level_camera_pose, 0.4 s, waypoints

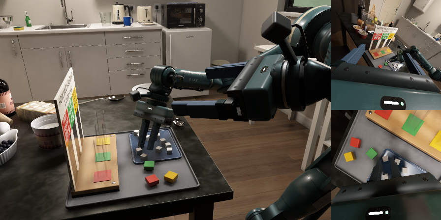R -64 400 656, -26 90 -36, -82 -1 58, 23. L 51 137 393, -80 22 55, 52 -20 83, 110. Base. Camera 454, -1 40 91, 100 2 0
R484600414474590464418499558023 L513534348420522555552480583110 B500500500

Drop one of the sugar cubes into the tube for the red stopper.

R483607411475590464418500557023
